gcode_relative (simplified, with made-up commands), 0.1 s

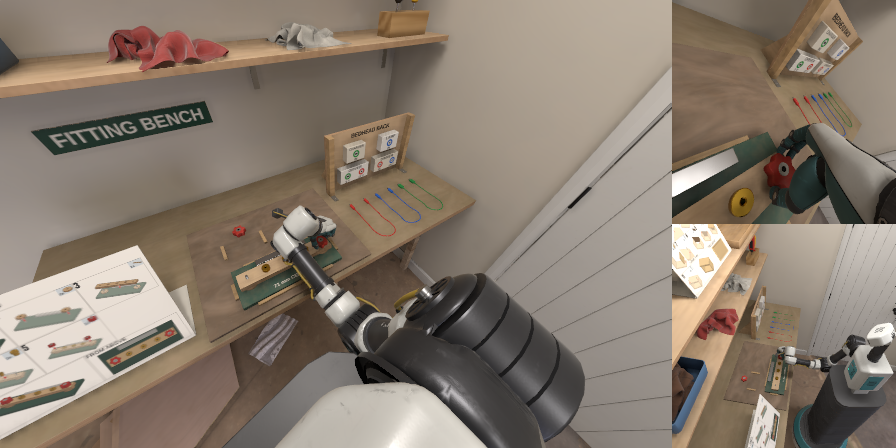R 469 -363 77, 0 0 -100, 35 -93 0, 44, tips 12 16 124, 25 75 126, 5 77 125, -10 43 56, -22 42 51. Base. Head -42 46. Camera 51 -58 699, 51 -46 -72, -68 -74 0

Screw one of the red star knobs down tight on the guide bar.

G91 G1 X-0.1 Y-0.2 Z7.1 A0.0 B0.0 C0.0 S65.7
M100 (thumb) 0.9 -7.0 -0.5
M100 (index) -0.5 7.5 -0.5
M100 (middle) 0.5 8.2 -0.4
M100 (ring) 0.1 -0.6 2.0
M100 (little) 0.1 -2.0 2.1
